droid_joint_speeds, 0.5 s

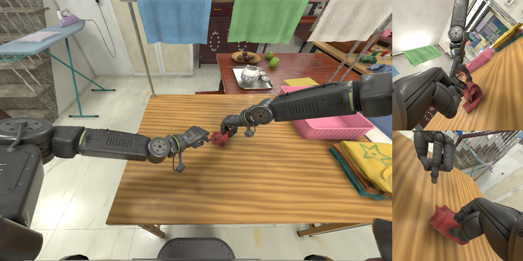R joints 115 37 -144 103 112 -12 -7, 535 -134 832, 2 2 -100, 61 79 3, 10, tips 13 27 105, 18 49 106, 3 49 105, -10 44 102, -24 46 92. L joints 82 39 -113 117 147 28 -69, 477 -41 857, 36 -52 -77, -43 64 -64, 0, tips 17 -37 68, 15 -41 105, 5 -37 62, -9 -34 56, -19 -32 50. Torso joints 637. Base. Head 0 48. Camera 133 0 1305, 67 0 -75, 0 -100 0

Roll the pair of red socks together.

[-0.21, -0.22, 0.39, -0.38, -0.02, -0.83, 0.05, 1.00, 0.000, 0.000, 0.000, 0.000, 0.000, 0.000, 0.000, 0.000, 0.000, 0.000, -0.002, 0.001, -0.002, -0.005, 0.000, 0.02, 0.06, -0.01, 0.00, 0.00, -0.07, 0.01, 1.00, 0.000, 0.000, 0.000, 0.000, 0.000, 0.000, 0.000, 0.000, 0.000, 0.000, 0.000, 0.000, 0.000, 0.000, 0.000, 0.000, 0.000, 0.000, 0.000, 0.00, 0.00]
